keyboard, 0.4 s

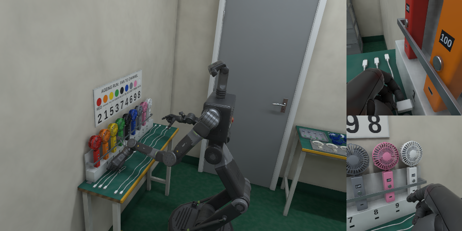R -5 867 1924, -74 66 -10, -41 -34 85, 72, tips 15 -12 123, 15 106 124, 6 44 74, -10 40 66, -21 39 60. L -361 996 1437, -57 80 18, 29 -2 96, 11, tips 18 -28 106, 17 -66 108, 6 -43 73, -10 -40 64, -21 -39 59. Base. Camera 1023, 3 38 92, 100 -7 0

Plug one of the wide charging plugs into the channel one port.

R> x1 L> d3 f1 s1 x2 thumb 0 -1 0 ring 0 0 2
